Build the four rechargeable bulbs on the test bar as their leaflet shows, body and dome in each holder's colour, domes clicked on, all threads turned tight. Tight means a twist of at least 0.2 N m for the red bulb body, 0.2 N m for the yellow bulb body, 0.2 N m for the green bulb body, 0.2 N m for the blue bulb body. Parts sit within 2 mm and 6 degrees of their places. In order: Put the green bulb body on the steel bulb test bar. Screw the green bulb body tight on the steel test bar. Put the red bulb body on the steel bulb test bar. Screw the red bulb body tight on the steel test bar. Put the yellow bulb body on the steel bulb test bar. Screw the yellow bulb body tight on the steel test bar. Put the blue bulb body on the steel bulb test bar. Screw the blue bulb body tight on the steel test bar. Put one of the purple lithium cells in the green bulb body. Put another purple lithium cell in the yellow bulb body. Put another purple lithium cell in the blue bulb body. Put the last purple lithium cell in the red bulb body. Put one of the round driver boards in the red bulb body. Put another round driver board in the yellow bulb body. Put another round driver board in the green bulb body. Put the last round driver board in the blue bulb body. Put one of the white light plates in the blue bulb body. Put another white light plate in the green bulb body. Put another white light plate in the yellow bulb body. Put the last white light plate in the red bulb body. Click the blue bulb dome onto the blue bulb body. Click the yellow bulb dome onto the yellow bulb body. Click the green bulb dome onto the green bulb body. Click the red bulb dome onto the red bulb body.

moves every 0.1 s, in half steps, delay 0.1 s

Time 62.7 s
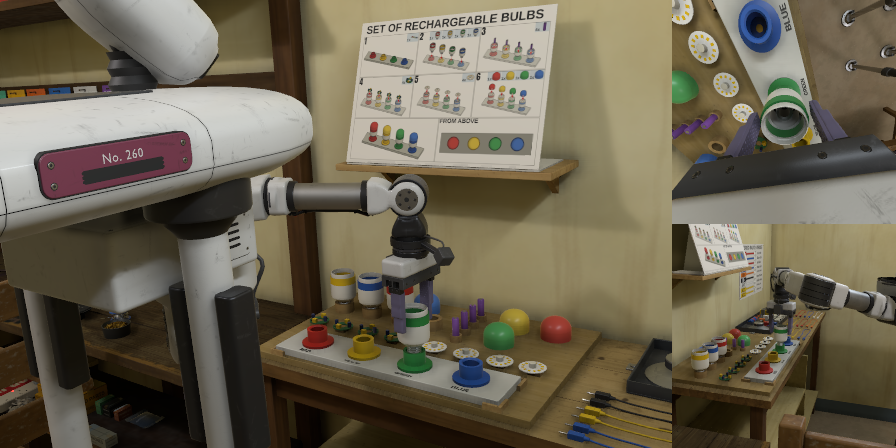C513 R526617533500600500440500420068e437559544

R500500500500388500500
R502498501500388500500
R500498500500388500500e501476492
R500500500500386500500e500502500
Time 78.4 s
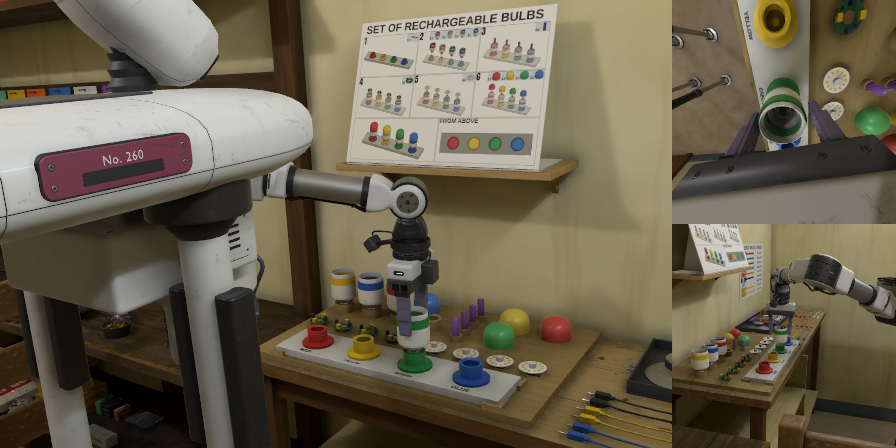C513 R526619533500600500549500587066e438546540

R500500500500500500486
hold
hold
hold
hold
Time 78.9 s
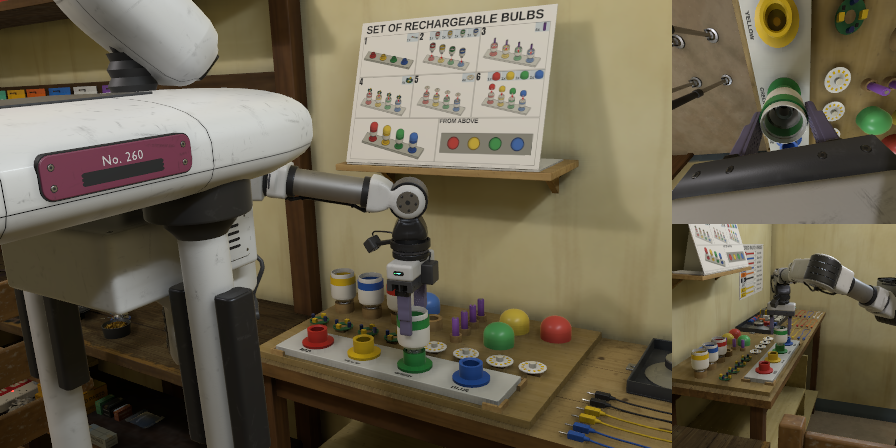C513 R526619533500600500549500587057e438546540

hold
R501500503500524500500
R501502503500568500500e497528512
R501502503500600500500
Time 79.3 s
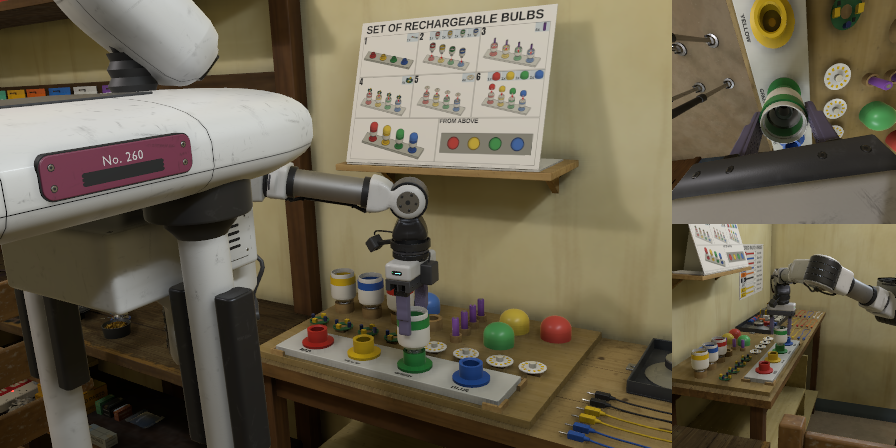C513 R526619533500600500559500581057e438547540

R501502503500612500500
R501502503500612500500
R501502503498612499500
R501502503498614499500
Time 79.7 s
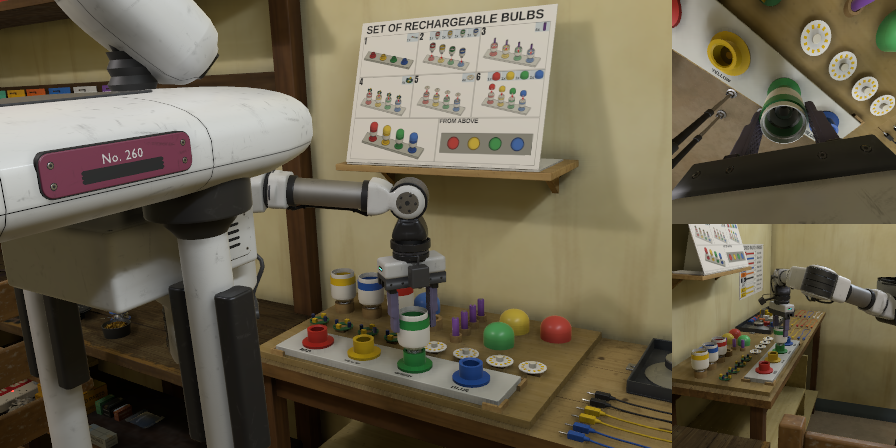C513 R526619533500600500600500504057e437555543

R501502503498614499500
R501502503501612498500e499536508
R504502502501612498500
R504502502498612499500
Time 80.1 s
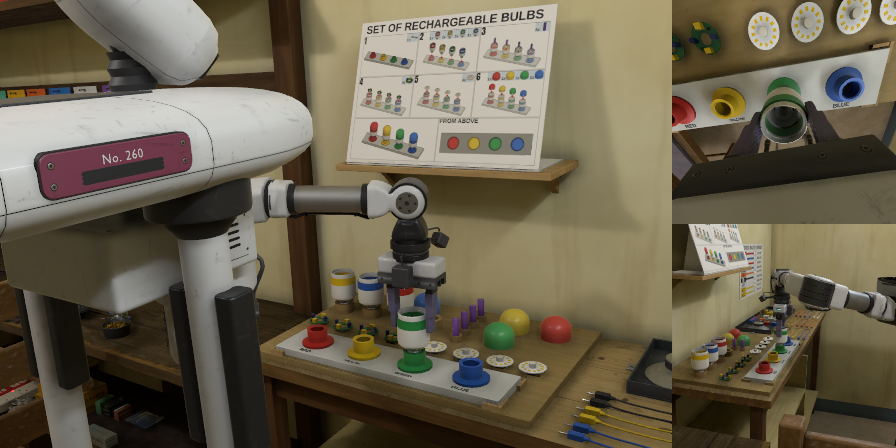C513 R526619533500600500578500438057e437560544

R504502502498612499500
R504502502499614497500
R502504501499614497500
R502504501499612497500
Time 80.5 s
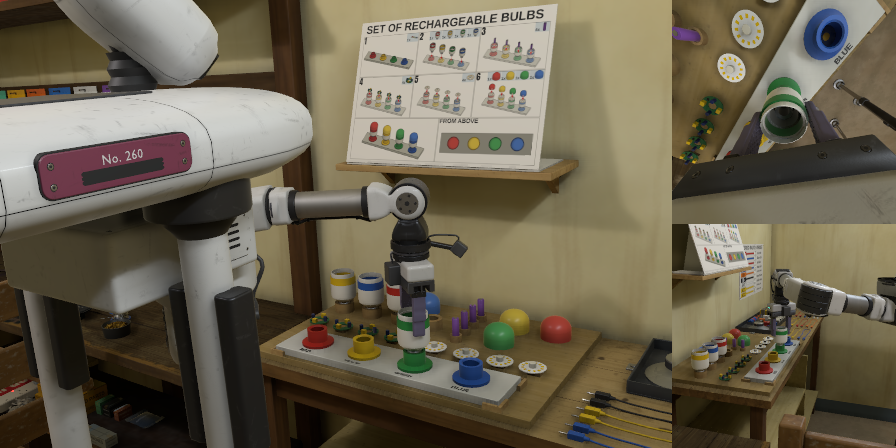C513 R526619533499600501508501400057e438565545

R504504502498612499500
R503504499498614499500
R503504499496614498500e503530503
R503504499496612500500
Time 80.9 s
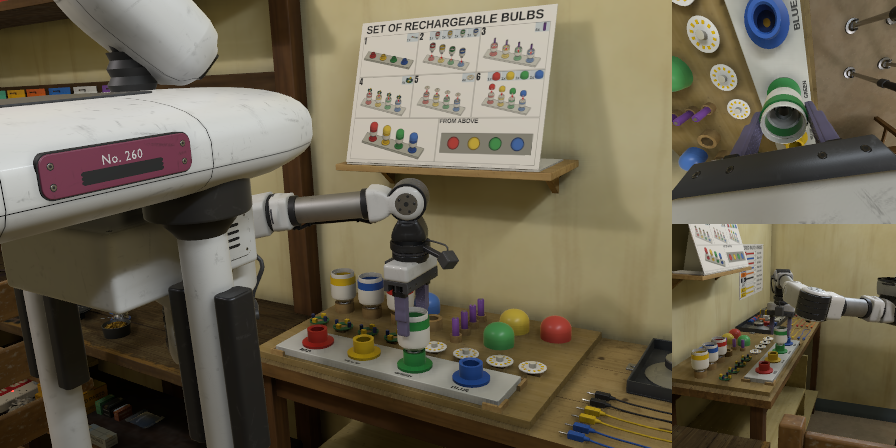C513 R526619533500600501433501426057e438569546

R503504499497612501500
R503504499497614501500
R503504499497614501500
R503504499497612501500e500490500
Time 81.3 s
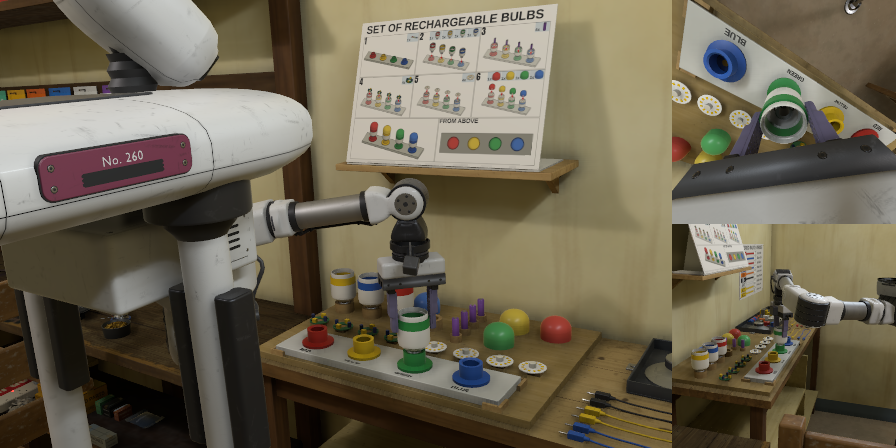C513 R526619533500600500400500508057e438575546

R503504499500612500500
R503504499500612500500
R503504499500614500500
R503504499500606500500
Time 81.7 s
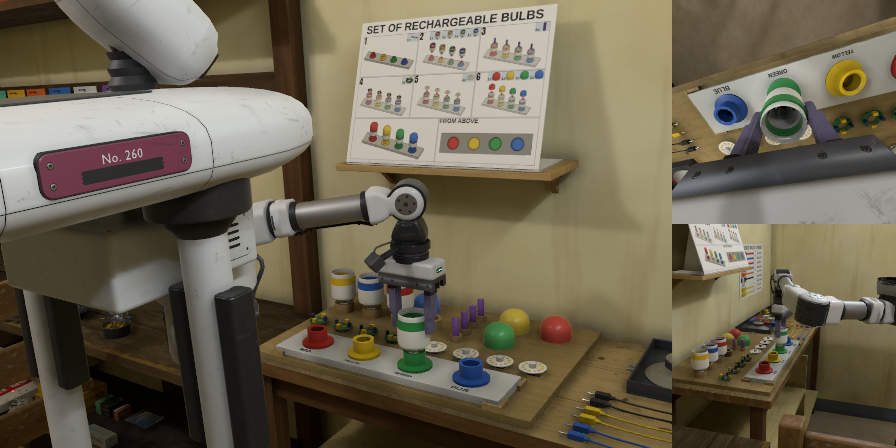C513 R526619533500600500429500571057e438574546

R503504499500592500500
R500504500500574500500
R500502500498552499500
R500502500498536499500
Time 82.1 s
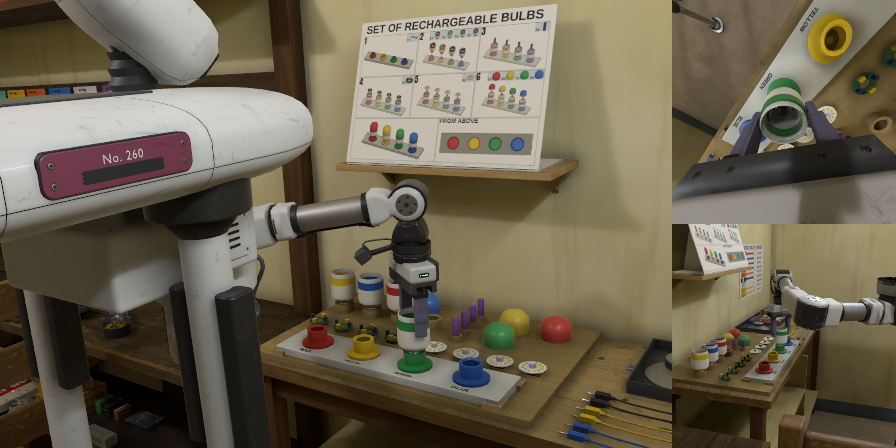C513 R526619533500600500479500598058e439576547

R502502501500524500500
R500502500500516500500
hold
hold
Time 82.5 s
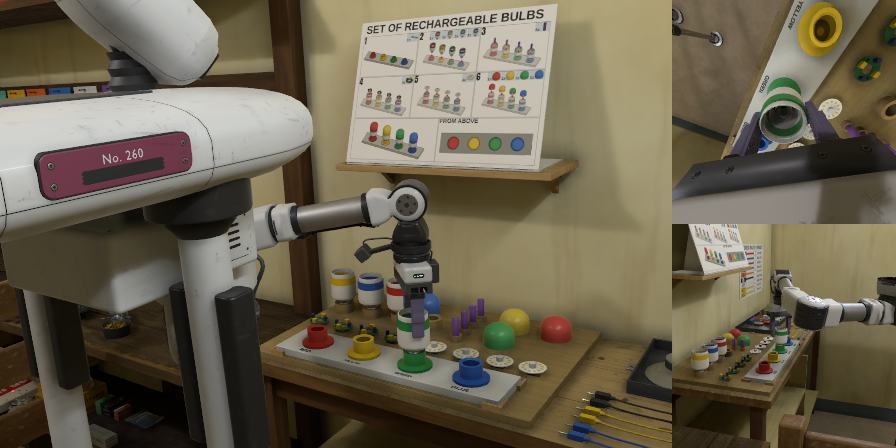C513 R526619533500600500492500600057e439576547

R500502500500504500511
hold
hold
hold
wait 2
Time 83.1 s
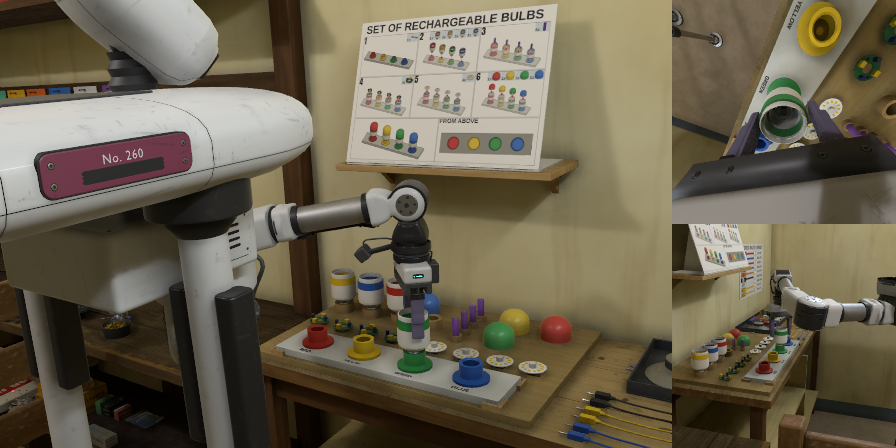C513 R526620533500600500494500600068e439577547

hold
hold
R500480500
R500460500500500500497
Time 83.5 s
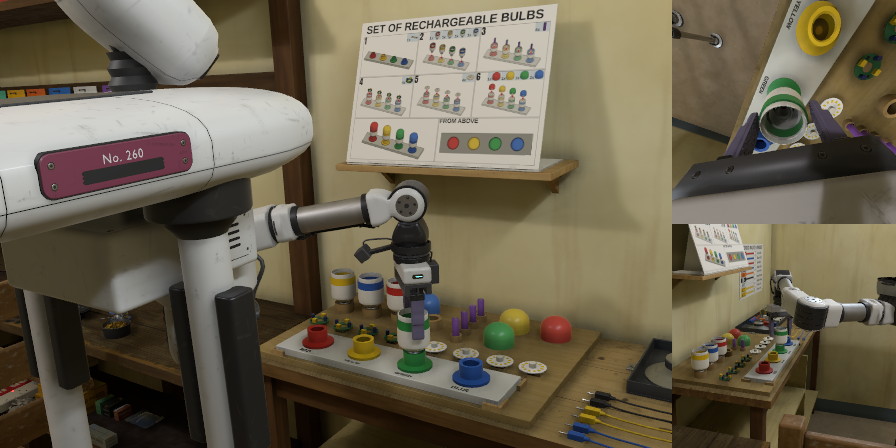C513 R526619533500600500494500600068e439577547

R501448503500498500500
R499450513501494498500e496452494
R500458541504484495500e485440489
R501466570509476493500e481454490
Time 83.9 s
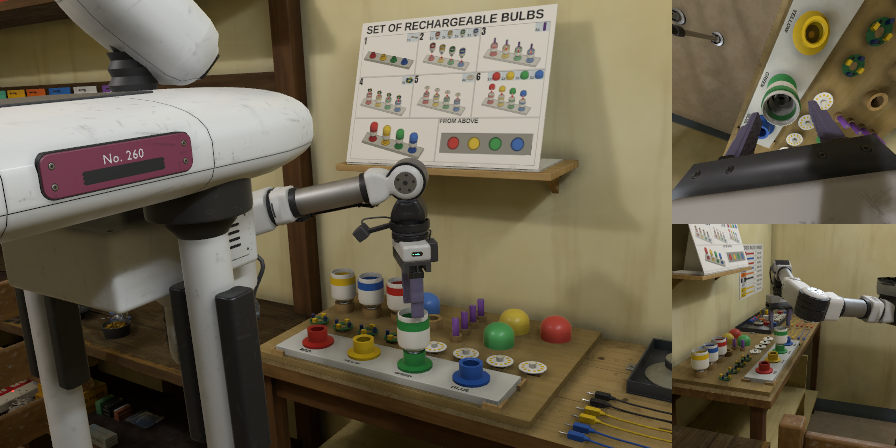C513 R526609535501600501491499600065e439570546

R504478584511470489500
R502486588512468488500
R501492585512468488500
R501496581510468487500
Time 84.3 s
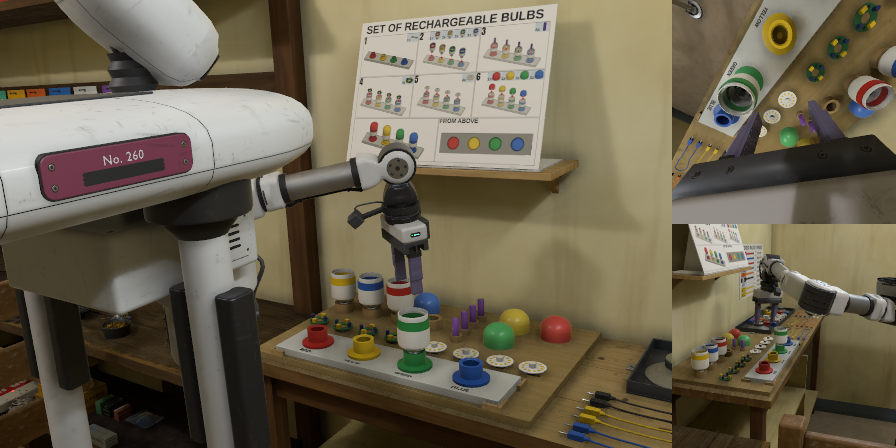C513 R526605553507599510469493595065e435564544

R502500579510466487500
R502502577509466484500
R502504577509468484500
R502506579509468484500
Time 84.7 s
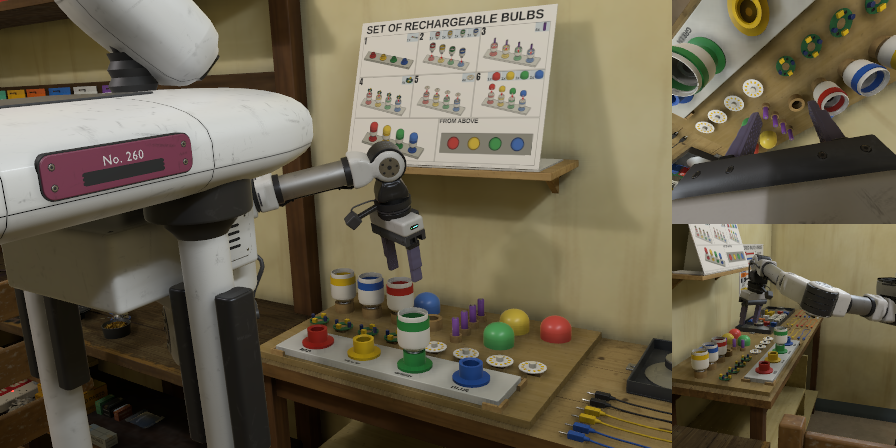C513 R526605569514597518446492584065e432565544

R503508581509468484500
R502512583508470482500
R502520583508472482500
R502528579505474483500
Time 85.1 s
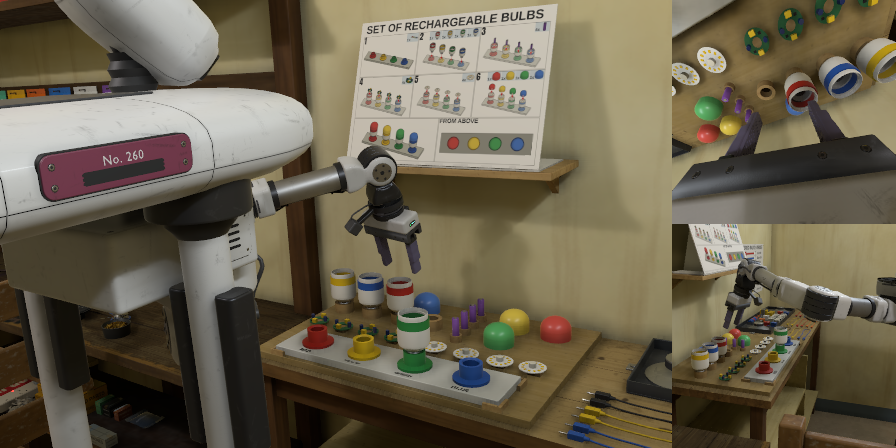C513 R527607587521594528428496569065e431568544

R503532555503482488500
R500532530503488493500
R500520511
hold
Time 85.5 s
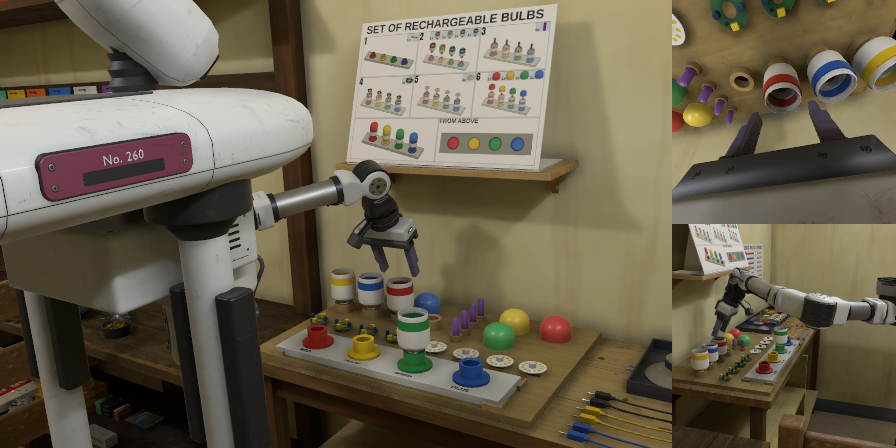C513 R527613597524591532420500559065e431573545

hold
hold
R500500500
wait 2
R500514500
R500530500
R500540500e497524501
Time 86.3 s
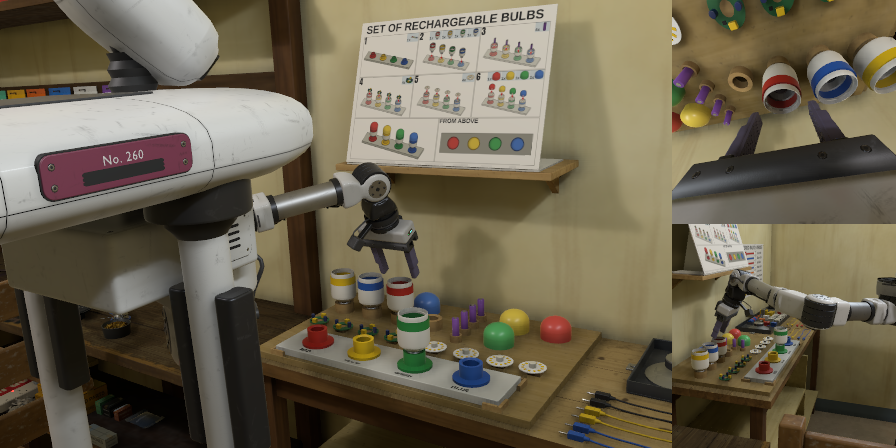C513 R527614597524591533420500560065e431574545

R500540500e497530501
R500536500e499524502
R500528500
R500516500
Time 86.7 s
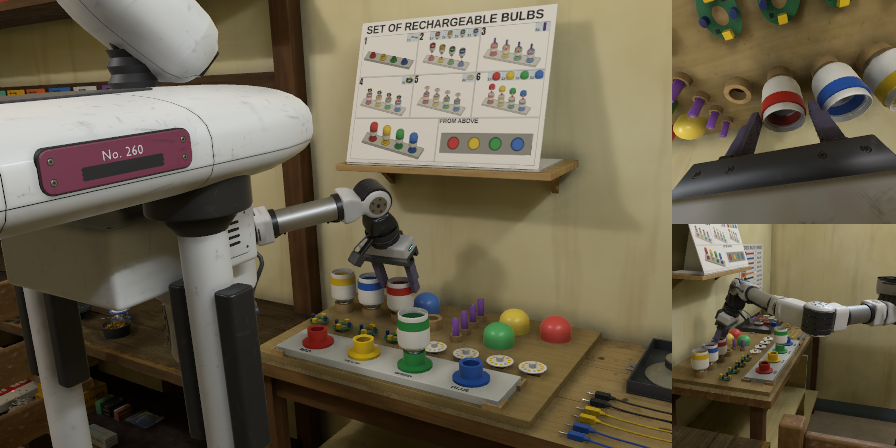C513 R527622597524591533420500559065e430579545

hold
hold
R500500500500500500489
R500500500
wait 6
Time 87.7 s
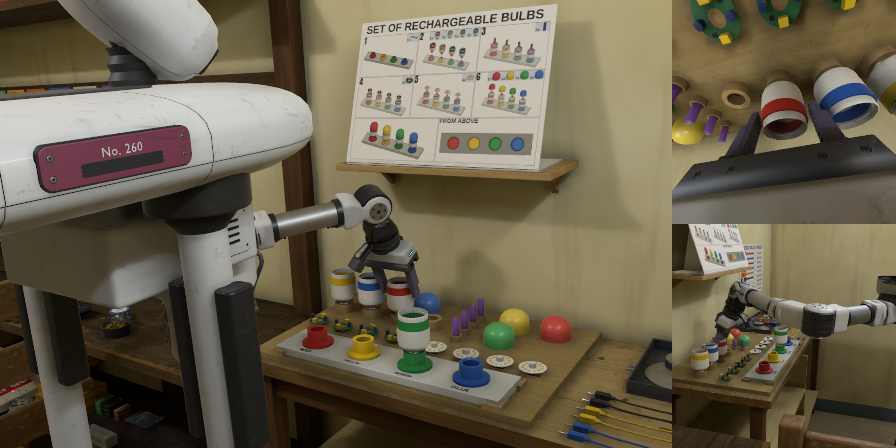C513 R527624597524591533420500559065e430580545

hold
hold
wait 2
R500482500
R500462500
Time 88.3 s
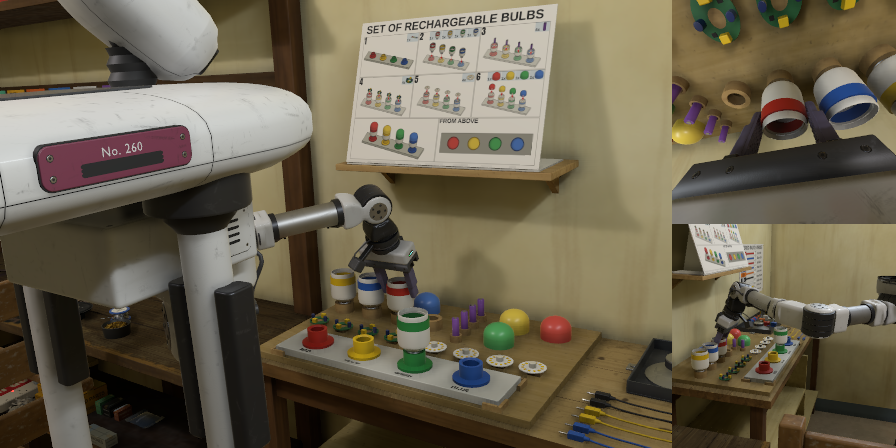C513 R527624597524591533420500559057e430580545

R496446498
R492440494
R473434482
R451436466
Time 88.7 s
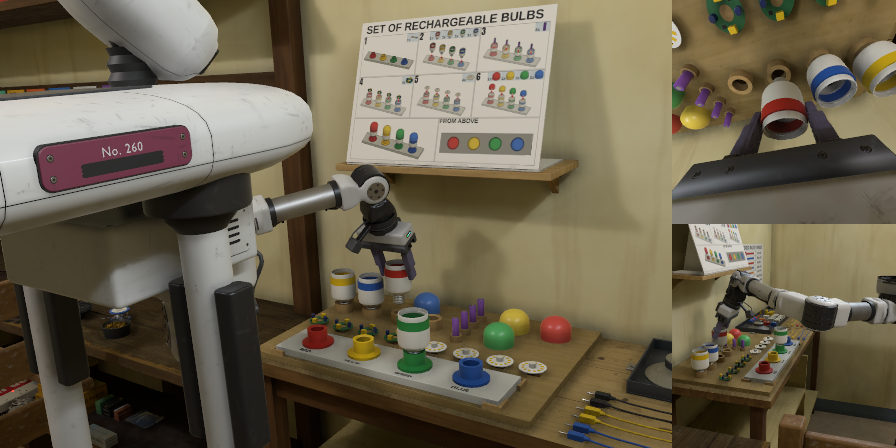C513 R524611596524591533420500560057e428573544

R430450455
R419470446e422494469
R414488442e413510463
R412498441
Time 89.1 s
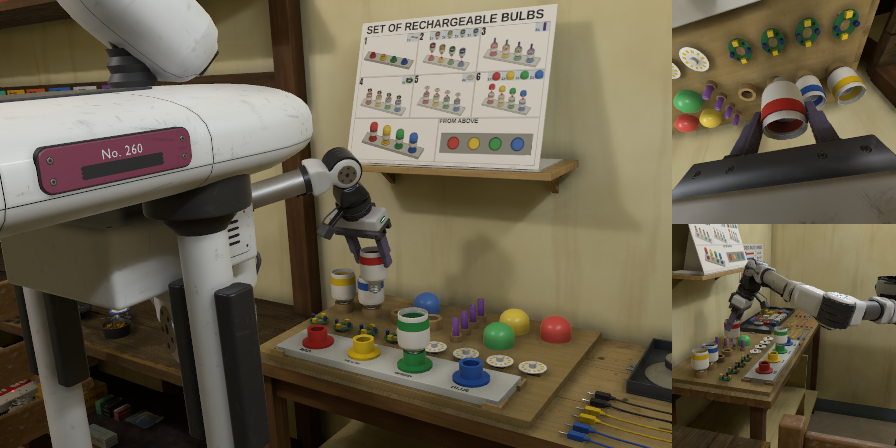C513 R511603586524591533420500559057e416570540

R410508440
R412516441497500501500
R419522446
R429526453
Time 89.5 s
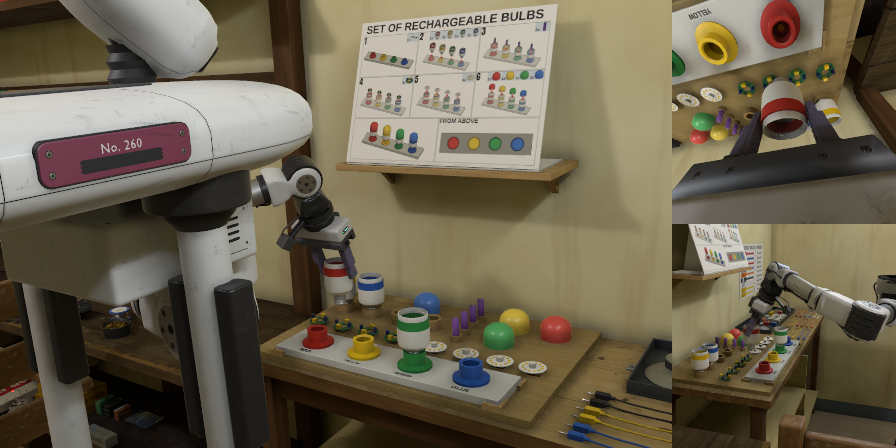C513 R492605574524591533419500559057e398573529

R448526465
R466524477
R485516489
hold
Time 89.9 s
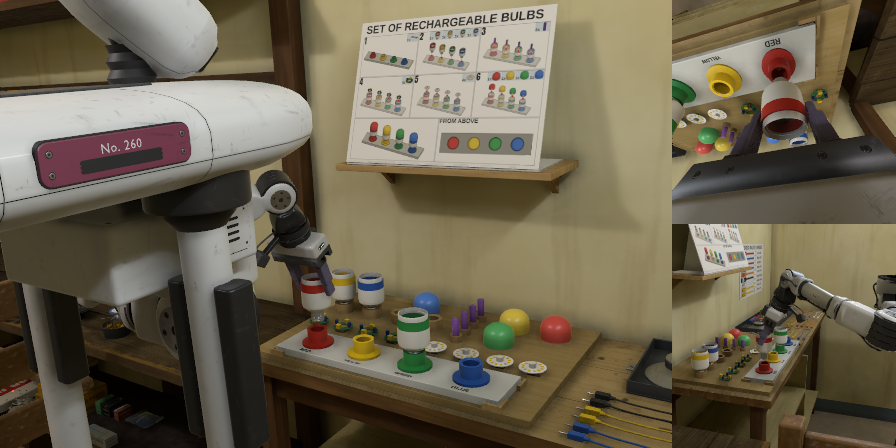C513 R482610567524591533420500559057e387578520

hold
hold
hold
R500512500
R500526500
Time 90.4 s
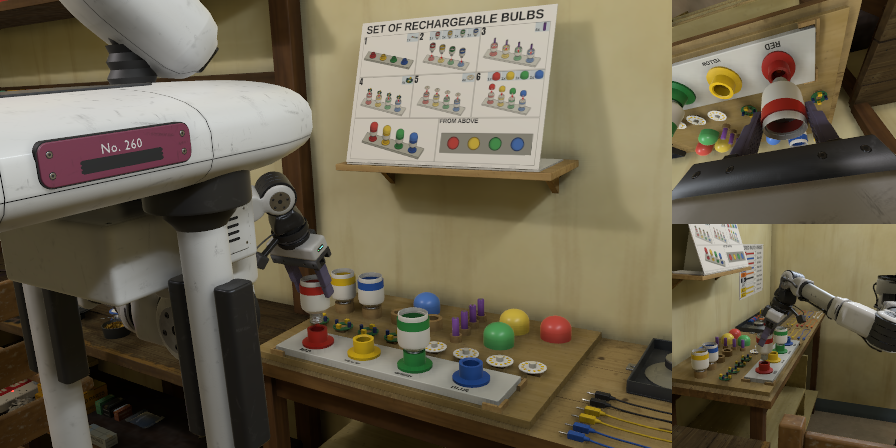C513 R482611567524591533420500559057e386578519

R500530500
R501528498
R499516497
R498506499
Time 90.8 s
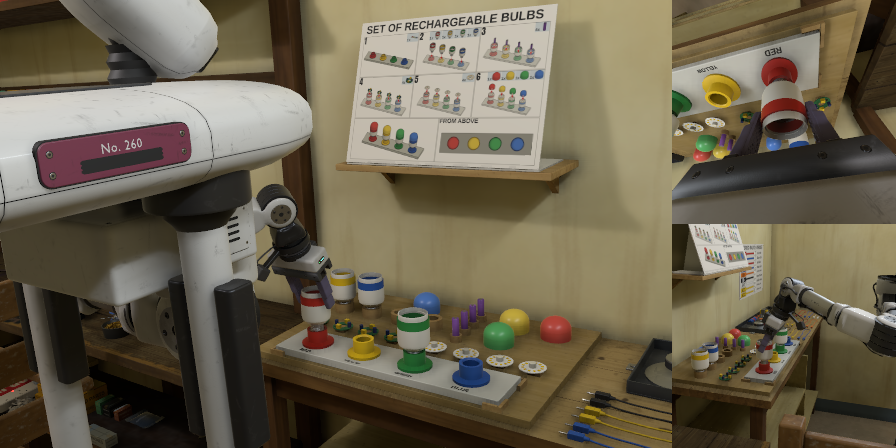C513 R482616567524591533420500559057e386581519

R500504500
hold
R500504500498500499511
hold
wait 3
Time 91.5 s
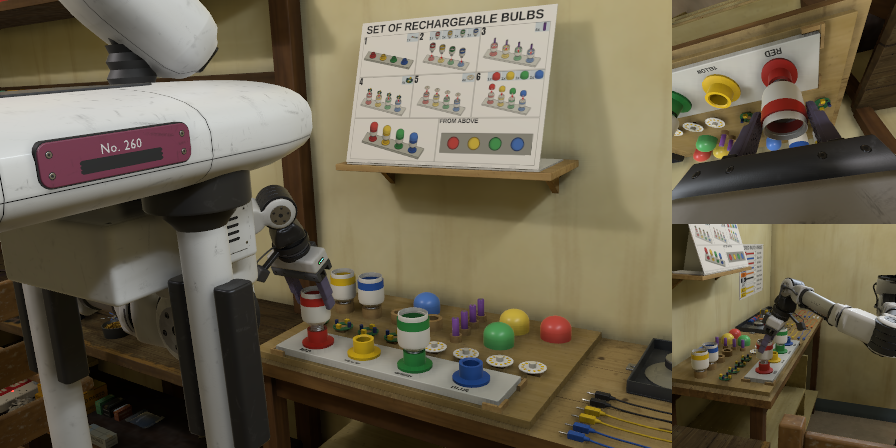C513 R482617566524591533420500559067e385581518

R500500500500500500500
hold
hold
R500500500487500510500
R498502499474500520500
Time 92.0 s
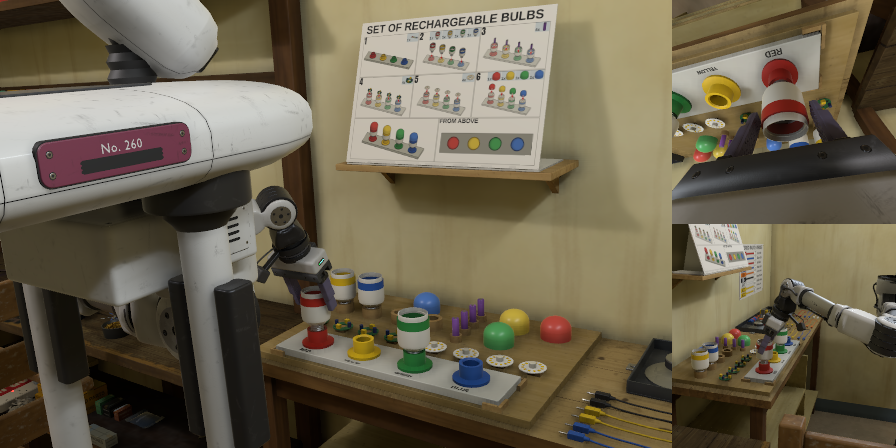C513 R482617567522593529419500559068e387580520

R501502498468500524500e545466543
R499500497468500524500
R499498497471500522500
R499498497474500520500
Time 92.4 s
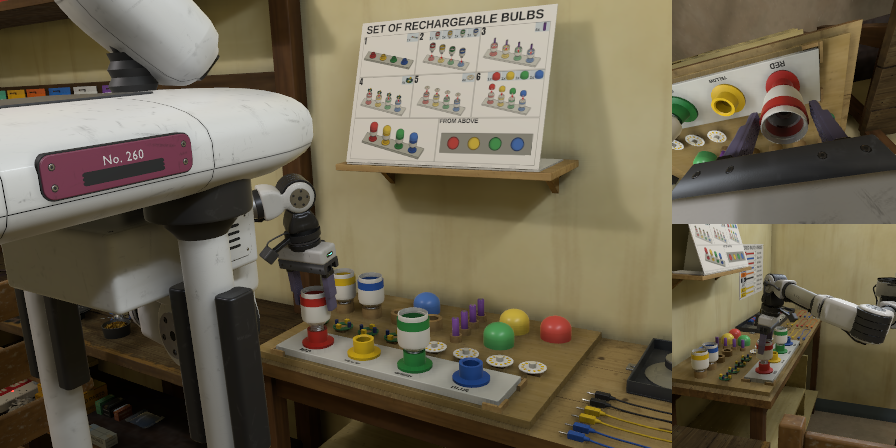C513 R482617566506600507420500559068e397573529

R498500499484500513500
hold
hold
hold
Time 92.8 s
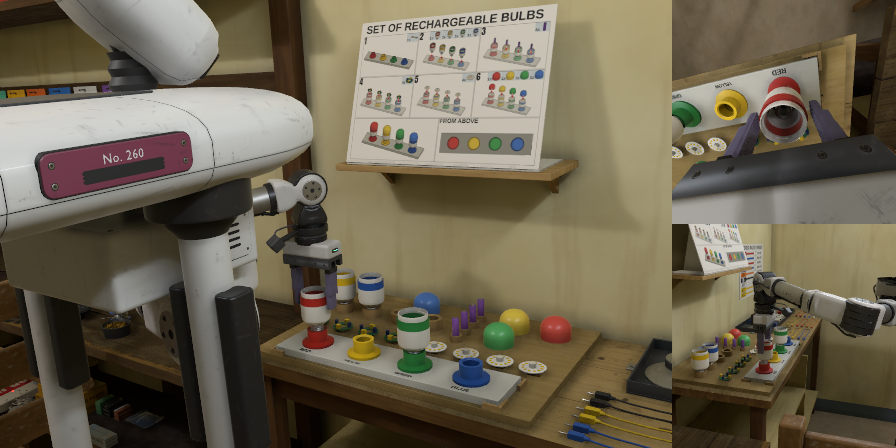C513 R482617566500600500420500559068e401571531

hold
R500500500500494500500
R500500500500458500500
R500500500500418500500
R500500500500398500500
